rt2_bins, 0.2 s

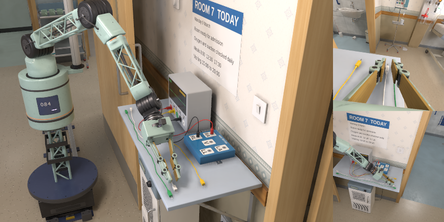R 1128 439 54, 86 1 -50, 1 -100 0, 21. Camera 2124 82 883, -84 28 -46, 33 94 -2

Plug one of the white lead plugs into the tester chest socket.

0 129 129 122 127 127 126 225
